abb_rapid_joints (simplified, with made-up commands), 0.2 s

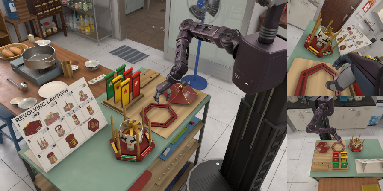R joints 51 82 -91 132 15 -52 86, 372 -271 149, 3 4 -100, 100 -8 2, 41, tips 13 13 105, 20 66 105, 5 66 105, -8 34 55, -18 33 50. Torso joints 780. Base. Camera 894 700 1049, -30 -72 -62, -92 39 0
MoveAbsJ [50.6,82.0,-90.5,132.2,14.8,-52.1,85.6], v10, fine, tool0;
g_MoveTo 40.9;
Set_thumb [12.9,12.6,104.7];
Set_index [19.8,65.9,105.1];
Set_middle [5.5,66.3,105.0];
Set_ring [-8.5,33.7,55.3];
Set_little [-17.6,32.7,50.1];
Set_torso [780.3];
Set_base [0.0,0.0,0.0];

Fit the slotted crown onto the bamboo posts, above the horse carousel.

MoveAbsJ [42.4,82.4,-94.2,128.7,1.1,-46.9,92.4], v300, fine, tool0;
g_MoveTo 41.2;
Set_thumb [13.0,12.7,104.7];
Set_index [19.9,65.7,105.1];
Set_ring [-8.6,33.6,55.2];
Set_little [-18.0,33.1,49.8];
Set_base [0.1,-0.1,0.0];
